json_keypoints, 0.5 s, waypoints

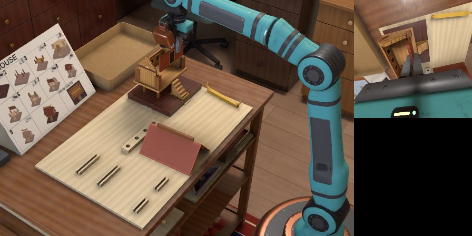R 743 -18 1073, 0 0 -100, -100 0 0, 5. Base. Camera -159 1347 2116, 42 -64 -64, -83 -56 2
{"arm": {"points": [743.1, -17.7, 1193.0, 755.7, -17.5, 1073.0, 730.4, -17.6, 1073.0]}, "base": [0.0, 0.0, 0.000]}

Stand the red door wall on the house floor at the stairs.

{"arm": {"points": [743.0, -17.9, 1185.8, 753.2, -17.8, 1065.8, 733.0, -17.8, 1065.8]}, "base": [0.0, -0.2, 0.000]}
